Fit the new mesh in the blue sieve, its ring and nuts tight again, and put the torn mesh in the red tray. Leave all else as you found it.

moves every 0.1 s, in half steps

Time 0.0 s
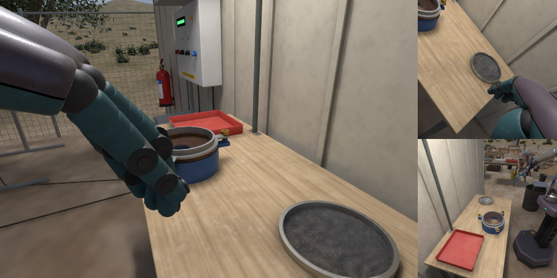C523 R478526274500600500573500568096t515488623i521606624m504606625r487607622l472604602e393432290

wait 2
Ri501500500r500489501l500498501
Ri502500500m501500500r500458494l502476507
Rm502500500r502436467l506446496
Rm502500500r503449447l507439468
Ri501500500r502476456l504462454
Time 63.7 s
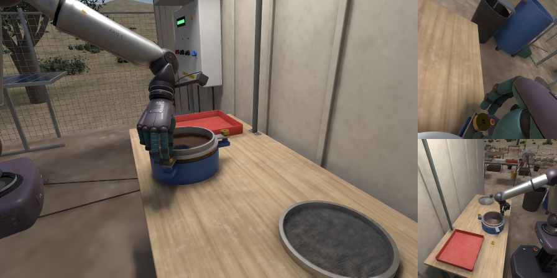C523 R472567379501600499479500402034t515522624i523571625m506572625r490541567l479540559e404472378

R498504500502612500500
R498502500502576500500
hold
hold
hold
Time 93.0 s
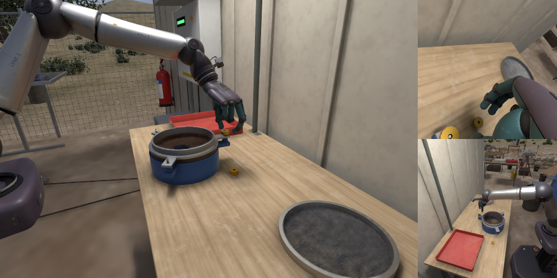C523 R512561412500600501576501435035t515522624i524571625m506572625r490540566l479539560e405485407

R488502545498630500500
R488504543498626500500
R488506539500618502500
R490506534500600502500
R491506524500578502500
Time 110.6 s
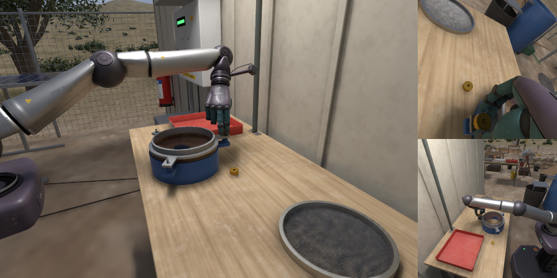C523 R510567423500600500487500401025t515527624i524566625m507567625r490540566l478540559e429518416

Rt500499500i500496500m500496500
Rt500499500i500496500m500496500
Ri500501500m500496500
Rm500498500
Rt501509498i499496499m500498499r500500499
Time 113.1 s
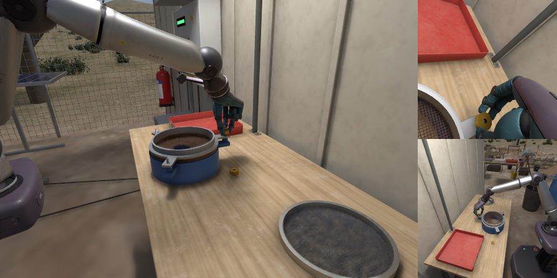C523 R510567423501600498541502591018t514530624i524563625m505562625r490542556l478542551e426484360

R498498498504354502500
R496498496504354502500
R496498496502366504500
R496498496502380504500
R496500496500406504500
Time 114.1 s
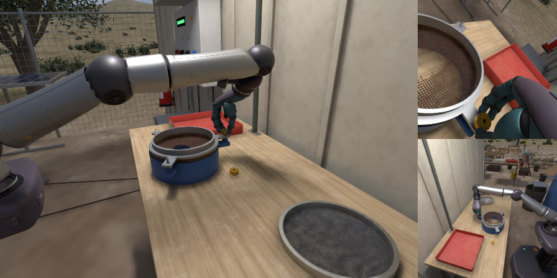C523 R510567423501600501434500575018t514529624i524563625m506561625r490543556l478542551e450519371

Rt502514496i498492498m500495498
Rt501506499i500497499m499497499
R496500496500502502500t500499500i501501500m499500500r500499500
R496500496500504502500t500498500i501503500m500503500
R498500496500508500500t500496500i500505500m500505500
R498498496500530500500t501494500i500507500m500509500r500499502l501498502
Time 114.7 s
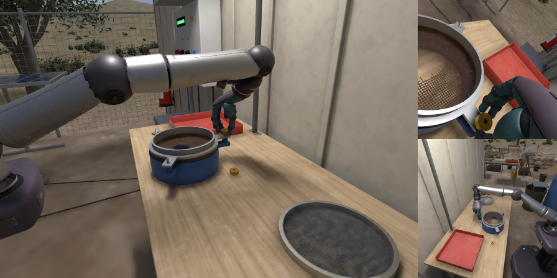C523 R510567423500600500436500577026t514525624i524567625m506565625r490542556l478542551e450519371

R498496498500562500500t501496500m501509500r500499506l500499503
R496494500500596500500i500503500m501505500r500499506l501498505
R496494500500620500500l500499504
R496494498500636498500r500500502
R498496498500644498500r500500502l500500502
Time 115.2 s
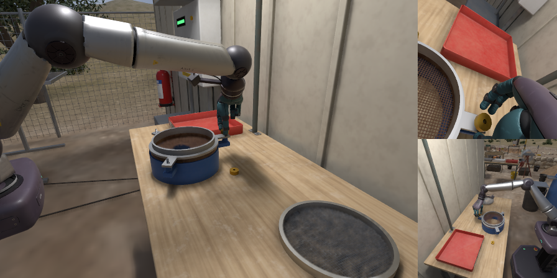C523 R510567423500600499504501600034t515522624i524571625m506572625r490541563l478540557e439499356

R498496498500644498500r500500502
R498498498500642498500r500500502l500500502
R498496498502634498500r500500502
R498494498502622496500
R500492500502612496500l501500501
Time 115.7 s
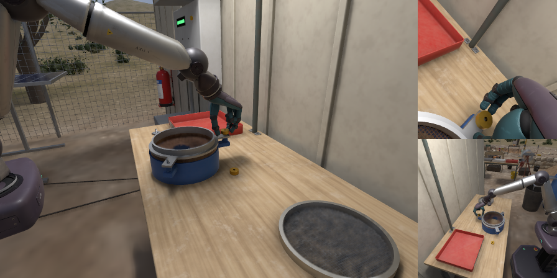C523 R510567422499600500584501554034t515522624i524571625m506572625r490541566l478540559e418479369

R500492500500608496500
R500492500500606498500
R500492500498610498500
R502492500498620498500
R502494502496632496500
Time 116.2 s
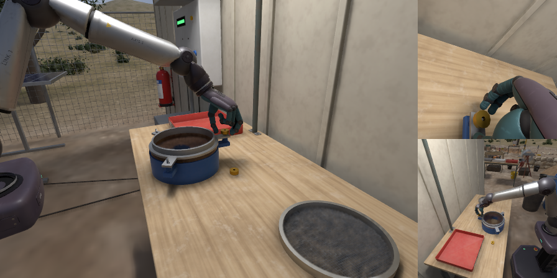C523 R510567422498600501599502487034t515522624i524571625m506572625r490541566l479540559e405479398

R502494502496640496500
R500494504496644496500
R498496504498644498500
R496500504498642500500
R496502502498632502500
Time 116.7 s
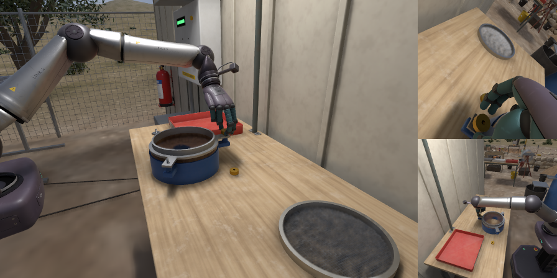C523 R510567422501600501533501406034t515522624i524571625m506572625r490541566l479540559e412500419

R496504500498618502500
R496502500498584502500
hold
R494500500500518502500
hold
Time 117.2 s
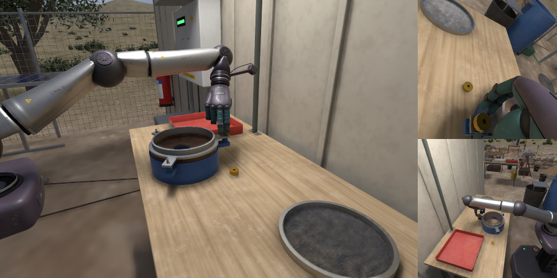C523 R510567423500600500487500401034t515522624i524571625m506572625r490541566l479540559e429517416

hold
hold
Rt500504500i500495500m500496500
hold
Rt500504500i500495500m500496500
Rt500504500i500495500m500496500
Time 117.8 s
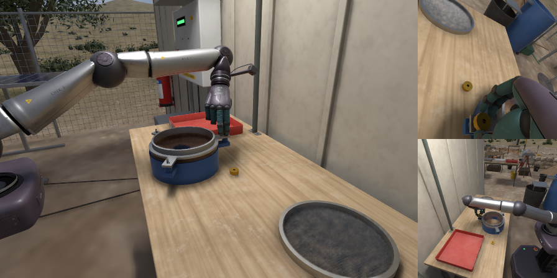C523 R510567423500600500487500401026t515526624i524566625m506568625r490541566l479540559e429518416

Ri500495500m500496500
Rt500501500i500495500m500496500
Rt500498500i499500500m500496500
Rm500496500
Rm500496500
Rt500502500i500498500m500499500
Rt501510498i500494498m500497498r500500499l500500499
Rt502518495i499490497m499493496r500500497l500500497
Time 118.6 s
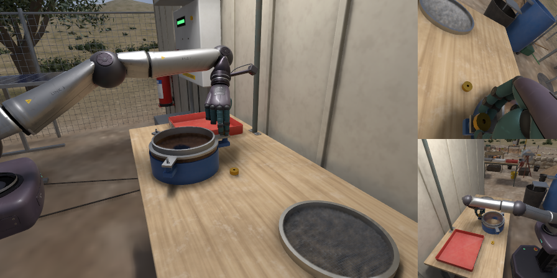C523 R510567422500600500487500401021t515527624i524563626m507562625r490541566l479540559e429518416

R500498498500486500500t501515496i499492497m499494497
R500498498500454500500i499492498m499493498r500500497
R500496498502418500500i498491498r500500497l501501498
R498496498502386498500t503516495i498490497m500493497l501501498
R498498498500368498500t503518495i498489497m500492497r500500497l501501498e389372486
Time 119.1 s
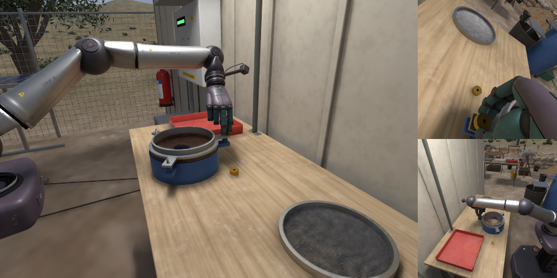C523 R510567422500600501523501403018t514528624i523562626m506561625r490541561l479540555e418506419

R498498498500358498500t503520494i499489496m500491496l500500498
R498498500500354500500r500501497l500500498
R498500500500354500500l500500498
R496500500500358498500i498489496m500493497r500501498l500501498
R496500500500368498500
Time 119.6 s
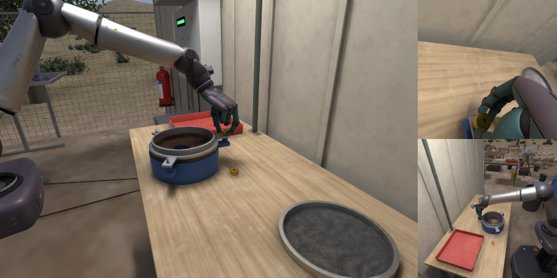C523 R510567422499600500595501469017t515529624i524562625m506560625r490541558l479541552e405483404

R496500500500380498500t501519494i498488496r500501498l500501499
R496500500500388498500
R496500500502394500500
R496500500502394500500
R496500500502388502500
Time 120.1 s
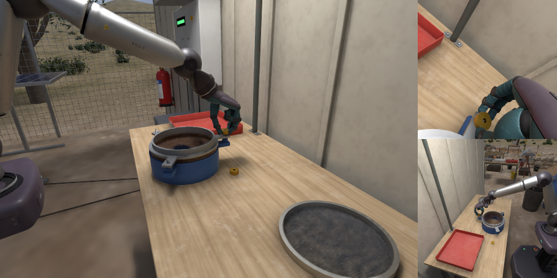C523 R510567422500600498588501548017t514530624i524563625m506561625r490542556l478542551e414477375

R496498500502376502500m500490496r499501500
R496498498504366502500
R496496498504358502500
R496496498504356502500
R496498496504354504500
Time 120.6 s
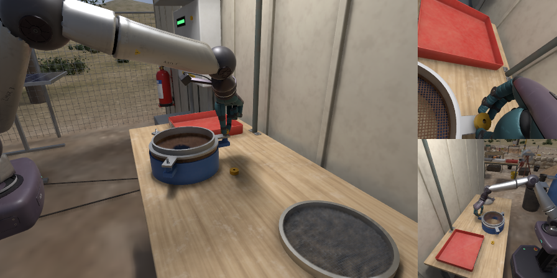C523 R510567423501600498513501599018t514529624i524562625m506561625r490543556l478542551e434493355

R496498496502366504500
R496498496502382502500
R494498496500404502500
R494498496500436502500
hold
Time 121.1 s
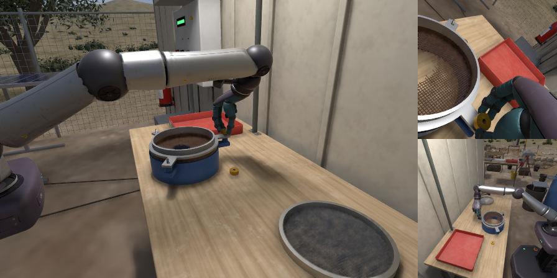C523 R510567423500600501437500578017t514529624i524562625m506561625r490543556l478542551e449518369

Rt504520494m499492496
hold
hold
Rt503514496i498492497m500494497
R496498496500504500500t501504499i499498499m500498499
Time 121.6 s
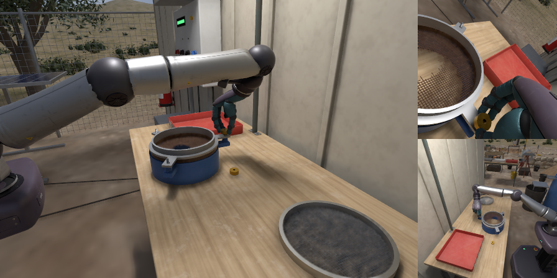C523 R510567423500600500433500575018t514529624i524562625m506561625r490543556l478542551e450520371

Rt500499500i500501500m500501500
R496498496500512500500t500497500i501503500m500503500
R498498496500538500500t501495500i501506500m500506500
R498496498500570500500t501493500i500509500m501510500r500498504l500500503
R498494498500602500500t501496500i500506500r500499503l501498505
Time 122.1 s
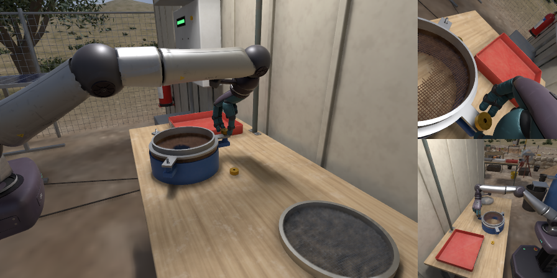C523 R510567423500600500453500588033t514522624i524570625m506570625r490542558l478542553e448514365

R496494500500626500500t501499500m501504500r500498507l500499503
R496496498500640500500l501498504
R496496498500644498500r500500504l500499504
R496498498500644498500r500500502l501499503
R498498498500642498500r500500502l500500502
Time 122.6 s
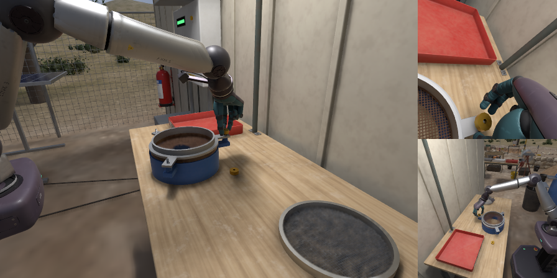C523 R510567423499600498546502589035t515522624i524571625m507572625r490541564l479539559e430488356

R498496498502634498500
R498494496502624496500i499500500
R498492496502616496500
R500492498500612496500
R500492498500610496500
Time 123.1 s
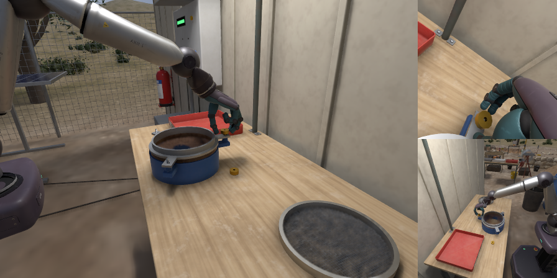C523 R510567422498600500597502523035t515522624i523571625m507572625r490540566l478539559e411476381

R502492498498614496500
R502492498498624496500
R500494498498636496500
R500496500498642496500
R498498500498646496500
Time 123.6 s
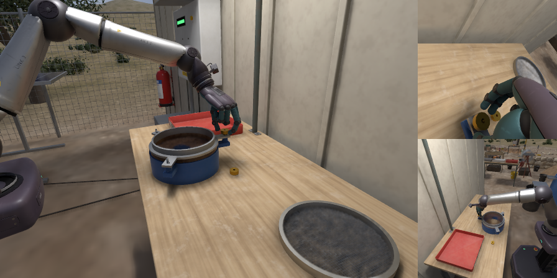C523 R510566422499600501578501437035t515522624i523571625m507572625r490540566l478539559e405487410

R498500500498646498500
R498502498498642500500
R498502498500630500500
R498504496500610500500
R496502496500574500500
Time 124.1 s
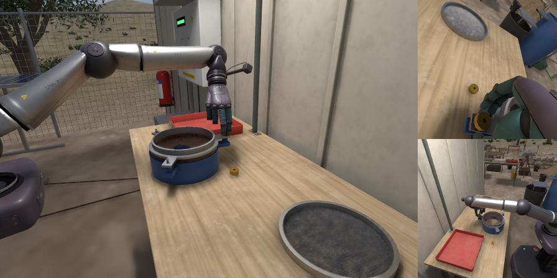C523 R510567423501600500497500400035t515522624i523571625m507572625r490540566l478539559e423511418

hold
hold
hold
hold
Rt500504500i500496500m500496500
hold
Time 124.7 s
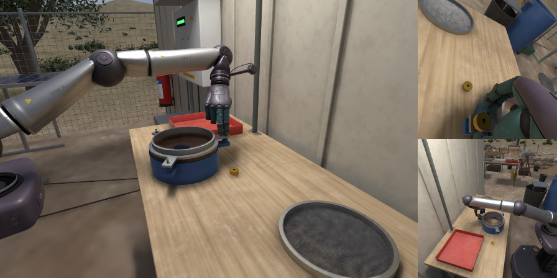C523 R510567423500600500487500401033t515523624i523571625m507571625r490540566l478539559e429517416

Ri500495500m500496500
Rt500503500i500495500m500496500
Rt500503500i500495500m500496500
Rt500503500i500495500m500496500
Rt500498500i500497500m500496500
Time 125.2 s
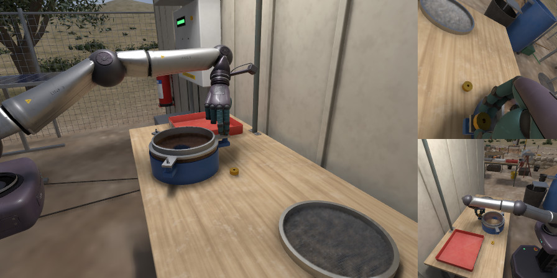C523 R510567423500600500487500401022t515527624i524564626m507564625r490540566l478539559e429517416

Ri500501500m500496500
Rm500496500
Rt500505499i500496499m500499499
Rt501513497i499492498m499496498r500500498l501500498
Rt501517496i499490497m499494497r500500497
R500500498500492500500t501513497i499492498l501501497
R500498498500462500500t502513497r500500497
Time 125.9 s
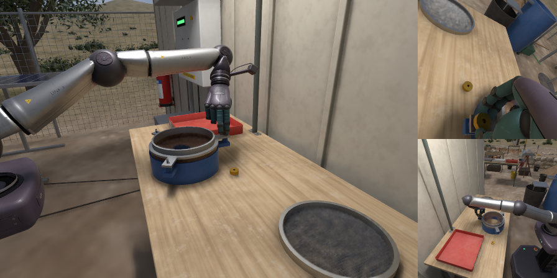C523 R510567423500600500488500401019t514528624i524562625m506562625r490540563l479540557e429517416

R500498498500426500500r500500497l501500498
R498498498500392500500t502514496i499491497l500500498
R498498498500370500500t502516496i498490497m500493497r500500497l500500498
R498498498500358500500t503518494i498489496m500492496l500500498
R498500498500354500500t503519494r500501497l500501498
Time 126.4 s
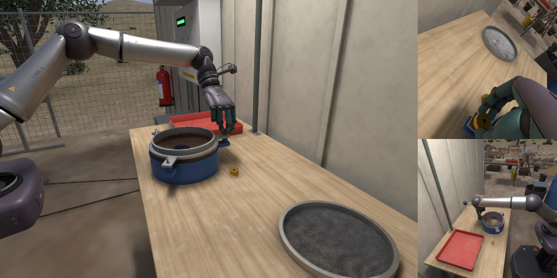C523 R510567422499600500556501417018t515528624i524562625m506561624r490540559l479540554e410496417

R498500498500354498500m500492497l500501498
R498500498500356498500r500501498l500501498
R498500500500366498500
R496500500500378498500
R496500500502388498500t500518494i498487496m500493497r500501499
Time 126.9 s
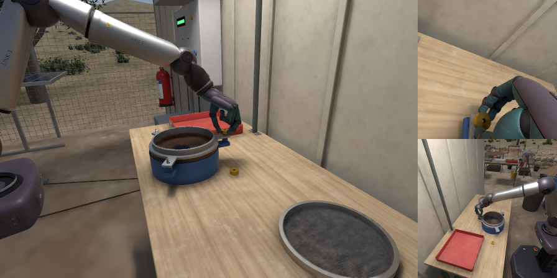C523 R510567422499600499600501493018t516529624i524563625m506561624r490541557l478541551e407478394

R496500500502392500500
R496500500502394500500
R496500500502390500500
R496500498502380502500
R496500498502368502500
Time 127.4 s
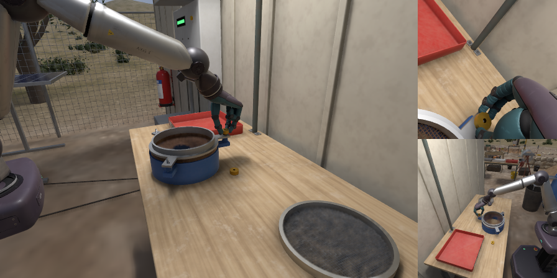C523 R510567423501600498570501571018t514530623i524563625m506562625r490542556l478541551e420480365

R496498498504360502500
R496498498504356502500
R496498496504354504500
R498500494502362504500
R498500494502378504500
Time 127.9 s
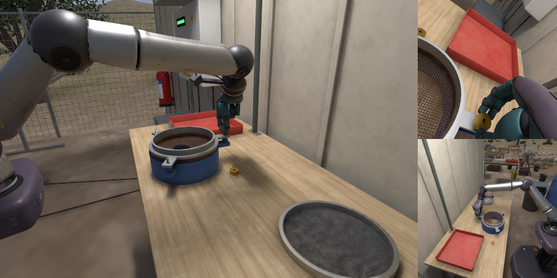C523 R510567423501600500476501597018t513529623i524562625m506561625r490542556l478541551e442503357

R498500494500396502500
R496498496500430502500
R496494496
Rt504519495r500501499
R496494496498496500500t504513497i498491497m500495498
